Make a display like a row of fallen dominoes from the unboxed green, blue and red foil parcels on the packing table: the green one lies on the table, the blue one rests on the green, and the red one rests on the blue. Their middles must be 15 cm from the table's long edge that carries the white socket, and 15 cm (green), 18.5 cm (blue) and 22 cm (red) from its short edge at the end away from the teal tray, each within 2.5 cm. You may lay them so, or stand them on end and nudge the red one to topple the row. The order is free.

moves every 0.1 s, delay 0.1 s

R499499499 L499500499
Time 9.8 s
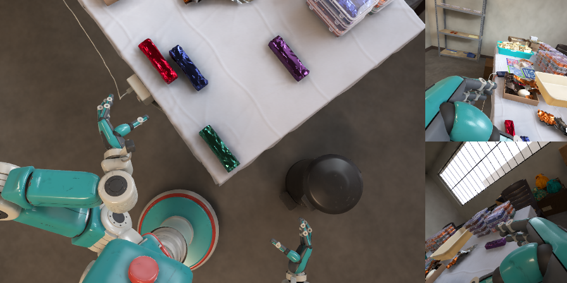C583 R542686219445500583583498555063t510492581i514569582m503570583r492570580l481569568e526701132 L462651282546544577586499449064t510508581i514431582m503430583r492430580l481431568e411639245

L499500500
L501502501498502499500
L505505502496506498500
L510509502494509497500e500504507
L515513503491513495500e499506509
L520516502488517493500e499509513
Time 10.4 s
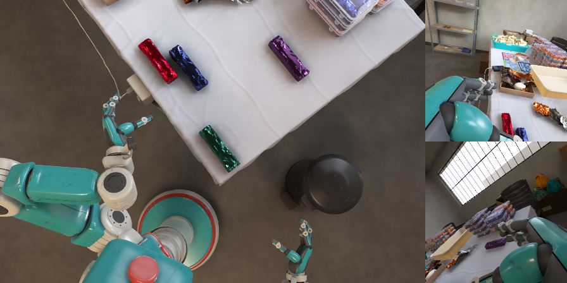C583 R542686219445500583583498555063t510492581i514569582m503570583r492570580l481569568e526701132 L465653283553547571582495443064t510508581i514431582m503430583r492430580l481431568e410640247

L524517500486520491500e498513516
R499500500 L529518497485524489500e499516518
L533517494484527486500e499519520
L536514489484529482500e500522522
L538510484483531478500e502526523
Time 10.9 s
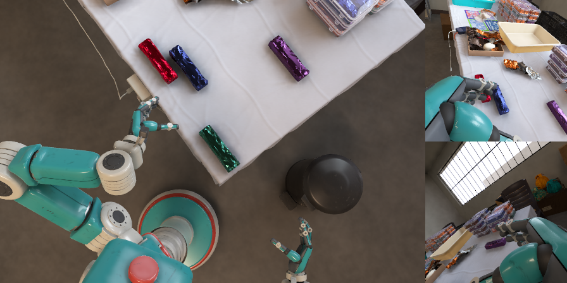C583 R542686219445500583583498555063t510492581i514569582m503570583r492570580l481569568e527701132 L480662281582548531551465421064t510508581i514431582m503430583r492430580l481431568e410648255

L538504479483533474500e503529523
L536496476483533470500e506532523
L531487475484532465500e507535521
L525479477483529461500e511538520
L517471480483526457500e515541519
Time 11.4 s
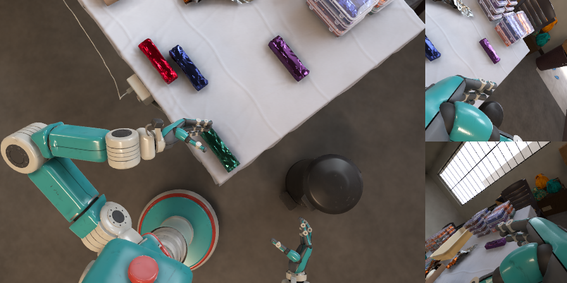C583 R542686219445500583583498555063t510492581i514569582m503570583r492570580l481569568e526701132 L500662269595502468477433429064t510508581i514431582m503430583r492430580l481431568e412663266

L508466487482522453500e518544517
L498465496480516450500
L489469506477510449500
L482476516475504450500e527544505
L478486524472498451500e529542501
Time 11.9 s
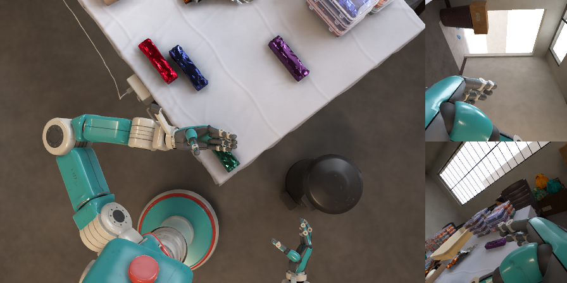C583 R542686219445500583583498555063t510492581i514569582m503570583r492570580l481569568e526701132 L502643264544422456411467469064t510508581i514431582m503430583r492430580l481431568e421686274

L476498531468493454500e532540497
L476513535464489459500e534540491
L479528534461486464500e535538487
L483541529458484470500e536534484
L489552522456484476500e536530481
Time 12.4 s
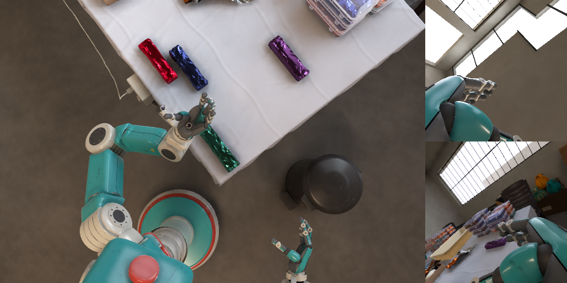C583 R542686219445500583583498555063t510492581i514569582m503570583r492570580l481569568e526701132 L489645283473405514412519457064t510508581i514431582m503430583r492430580l481431568e437706271

L497562514453486481500e536526478
L508575505449493483500e536524473
L520589493445501480500e533522468
L529596480446506476500e529519466
L529587470454505474500e521514470
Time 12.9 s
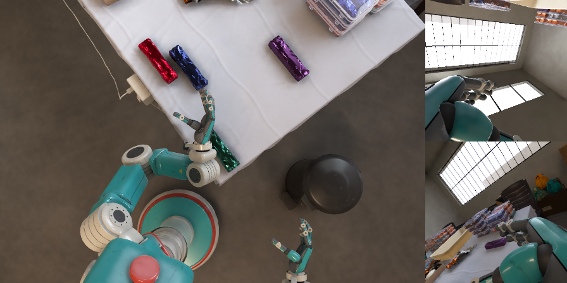C583 R542686219445500583583498555063t510492581i514569582m503570583r492570580l481569568e526701132 L491683290441463572424494435064t510508581i514431582m503430583r492430580l481431568e454720257

L524569469464502476500e514510476
L518552474473500478500e508507482
L514540479480499480500e505505487
L511533482484497483500e503503490
L508527484487497485500e502502492
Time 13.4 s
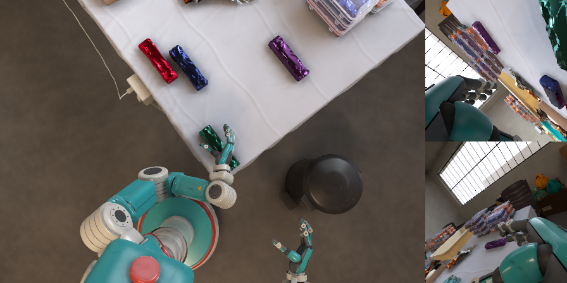C583 R542686219445500583583498555063t510492581i514569582m503570583r492570580l481569568e526701132 L504720275445535576417489445064t510508581i514431582m503430583r492430580l481431568e461726245

L506521487489497488500e501502494
L504517490492497491500e502502495
L503512492494497493500e502501496
L501507494496498495500e502500498
L500503497498499497500
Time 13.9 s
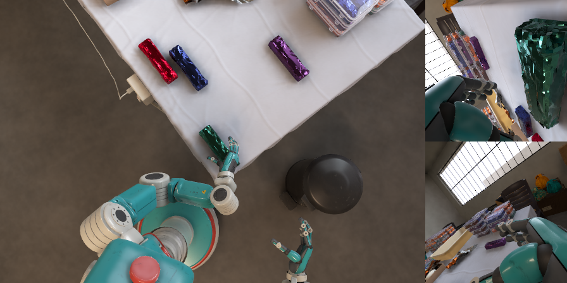C583 R542686219445500583583498555063t510492581i514569582m503570583r492570580l481569568e527701132 L507732268450559564419494442064t510508581i514431582m503430583r492430580l481431568e461727242

L499501500
hold
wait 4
L498499500
L497499500
hold
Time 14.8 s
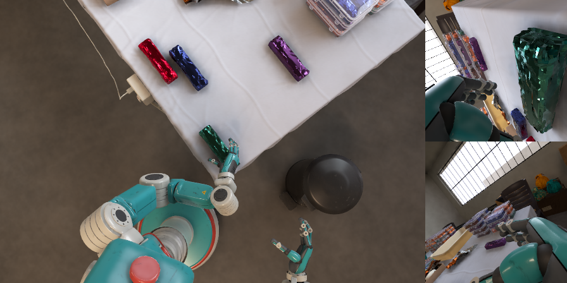C583 R542686219445500583583498555063t510492581i514569582m503570583r492570580l481569568e527701132 L508733267451561562419495441064t510508581i514431582m503430583r492430580l481431568e461727241

hold
hold
L498506504t500495501i500505501m500505500r500505500l500504502
L497513507499499500500
L497517508i500504500m500505500r500505500
L498517506t500494501i500502500m500501500r500504500l500503501
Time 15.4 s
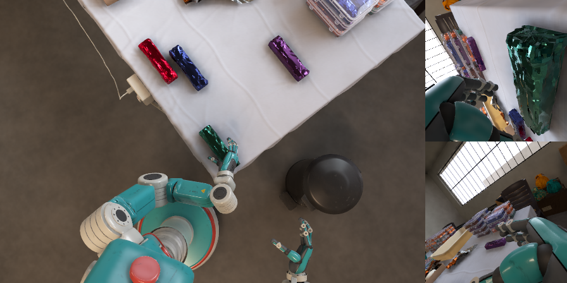C583 R542686219445500583583498555063t510492581i514569582m503570583r492570580l481569568e527701132 L507735269451561562419495441060t510504582i514435583m503434583r492434580l481434569e459727242

L498515504t500497500i500502500m500503500l500501500
L498513503t500496500m500502500r500504500l500504502
L498510502t500499499i500504500m500505500r500503500
L499507500i500501500m500501500
L499503500t500493500i500504500m500503500
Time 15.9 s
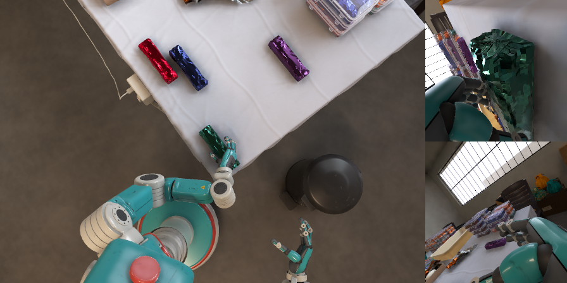C583 R542686219445500583583498555063t510492581i514569582m503570583r492570580l481569568e527701132 L507743271450562561420494441051t510499582i514438583m503438583r492439580l481438571e457728241

L499501500t500497500i500501500m500501500
Lt500492500i500504500m500503500
Lt500496500i500504500m500505500r500505500l500504501
Lt500496500m500505500l500505500
Lt500501500i500499500m500505500r500505500l500505500
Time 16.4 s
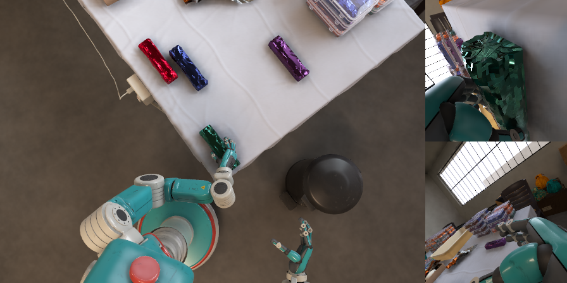C583 R542686219445500583583498555063t510492581i514569582m503570583r492570580l481569568e527701132 L507744271451562561420494441042t510493582i514442583m503442583r492441580l482441572e457728241

Lm500503500r500505500l500504500
Lt500494500i500502500m500501500l500502500
Lt501487499i500506500m500501500
Lt501483498i500508500m500502500
Lt501486498m500504499
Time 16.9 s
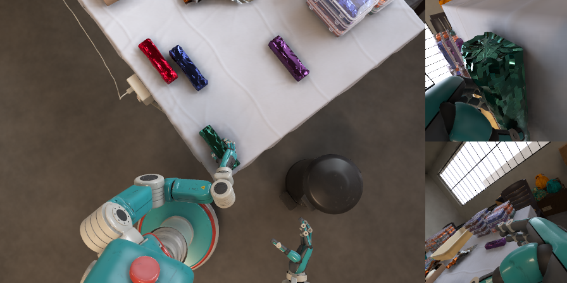C583 R542686219445500583583498555063t510492581i514569582m503570583r492570580l481569568e527701132 L507744271451562561420494441040t510493582i514442583m503444583r492448580l482447572e457728241

Lt501486498i500510500m500507499r500501500l500501500
Lr500502500
Li500510499
L498499500i500509499
L499494501
L499488503
L502480510
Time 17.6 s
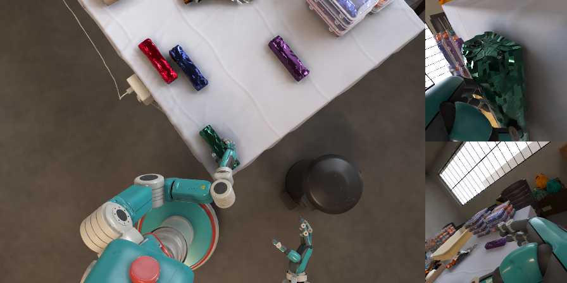C583 R542686219445500583583498555063t510492581i514569582m503570583r492570580l481569568e527701132 L507743271450562561420494441037t510491582i514443583m503445583r492449580l482448572e457728241

L505476520
L509481534
L512490545
L511500545t500485497m500505499
L509507537
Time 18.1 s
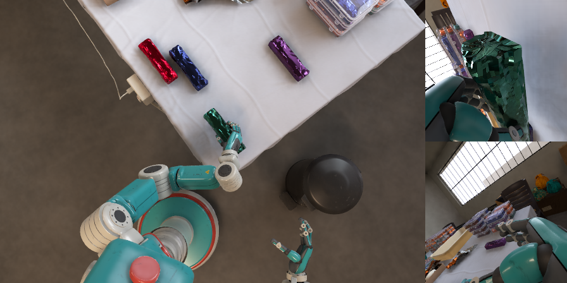C583 R542686219445500583583498555063t510492581i514569582m503570583r492570580l481569568e527701132 L511735284450562561420494441037t511491582i514443583m503445583r492449580l482448572e462724248

L505508525
L502507513
L500504506
L500502502
hold
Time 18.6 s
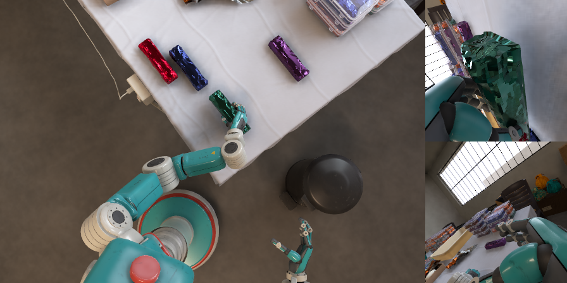C583 R542686219445500583583498555063t510492581i514569582m503570583r492570580l481569568e526701132 L515738296451562561419494441037t510491582i514443583m503445583r492449580l482448572e466720252

hold
hold
L499503500500501500500
L499508500
L498510500500501500500
L498508499t499486498
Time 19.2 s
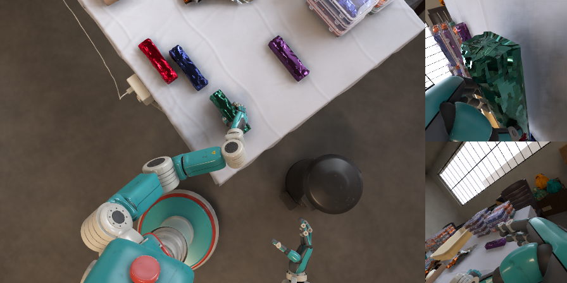C583 R542686219445500583583498555063t510492581i514569582m503570583r492570580l481569568e526701132 L515740296451561562419494442037t510491582i514443583m503445583r492449580l482448572e466720251

L499506499
L499505500t499489498i500506500m500504499
L499503500t500496500i500502500m500501500
L498502500t501501500i500499500m500499500r500499500l500499500
Lt501503500i500497500m500497500r500496500l500496500
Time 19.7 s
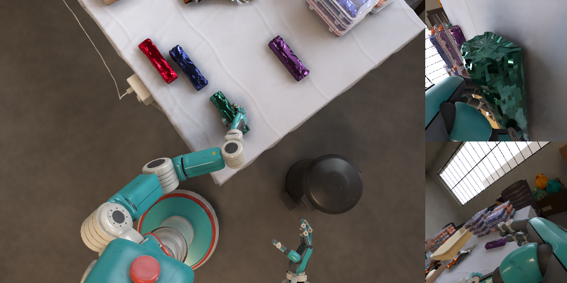C583 R542686219445500583583498555063t510492581i514569582m503570583r492570580l481569568e526701132 L515744296451561562419494442038t509492582i514443583m503445583r492449580l482448572e465721251

Lt501504500i500495500m500495500r500494500l500495500
Lt500511500i500491500m500491500r500488500l500489498
Lt500508500i500495500m500494500r500490500
Li500499500
L499497500i500502500
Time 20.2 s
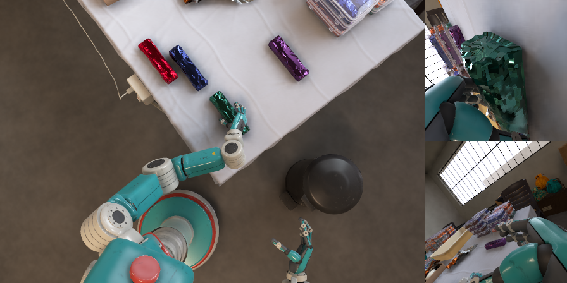C583 R542686219445500583583498555063t510492581i514569582m503570583r492570580l481569568e526701132 L515744296451561562419494442057t510502583i514434583m503436583r492438581l481437571e465721251

L499493500
L496486502
L492478506
L486474513
L477474522
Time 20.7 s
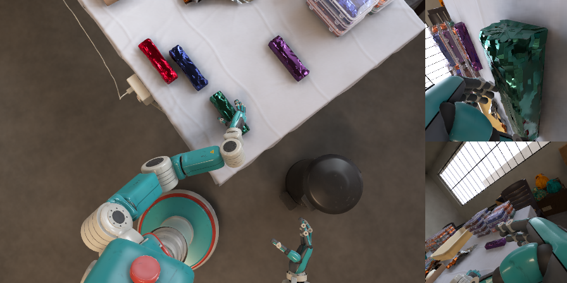C583 R542686219445500583583498555063t510492581i514569582m503570583r492570580l481569568e526701132 L514739298451562562419494442057t510502582i514436583m503436583r492436580l482436570e464720252

L470478529
L466485533500499499500e477492519
L464492535
L464498535
L467502532
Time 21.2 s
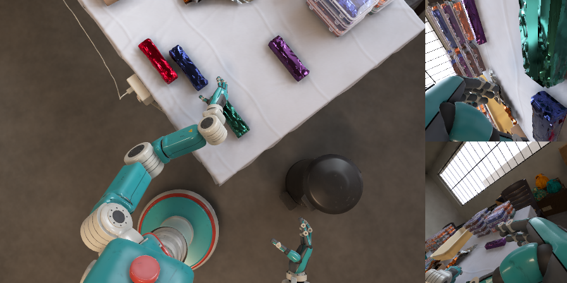C583 R542686219445500583583498555063t510492581i514569582m503570583r492570580l481569568e526701132 L500730313452562562419495442057t510502582i514436583m503436583r492436580l482436570e454717261

L472506527
L478507521
L486505513
L493503506
L497502502
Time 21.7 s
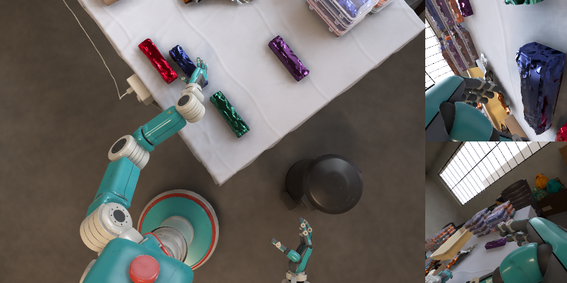C583 R542686219445500583583498555063t510492581i514569582m503570583r492570580l481569568e526701132 L487732327451562562419495442057t510502582i514436583m503436583r492436580l482436570e446714265

L498501500
hold
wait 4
L500499498
hold
hold
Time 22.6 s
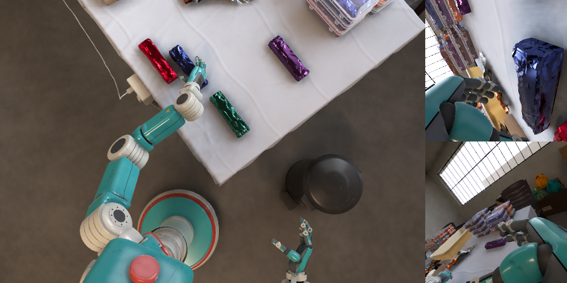C583 R542686219445500583583498555063t510492581i514569582m503570583r492570580l481569568e526701132 L486733327451562562419495441057t510502582i514436583m503436583r492436580l482436570e445714265

hold
L498505503
L498512507
L498516508
L498516506501500500500t500498500i500501500r500502500l500501501
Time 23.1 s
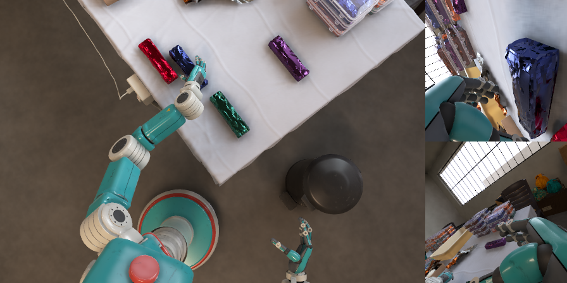C583 R542686219445500583583498555063t510492581i514569582m503570583r492570580l481569568e526701132 L486737329451562562419495441057t510502582i514436583m503436583r492436580l482436570e446714265

L499514503t500494501i500503501m500501500
L499512502t500496500i500504500m500504500r500504500l500503501
L499509501t500497500i500501500m500501500
L499507500t500492500i500504500m500502500
Lt499500500i500499500
